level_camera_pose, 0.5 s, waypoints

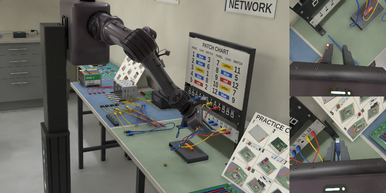R 308 590 1365, 73 67 13, -13 32 -94, 11. L 121 518 1824, 39 90 -18, -43 1 -90, 23. Base. Camera 805, 1 31 95, 100 -4 0
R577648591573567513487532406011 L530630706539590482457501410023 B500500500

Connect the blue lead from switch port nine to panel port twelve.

R578642594567559545507556417000
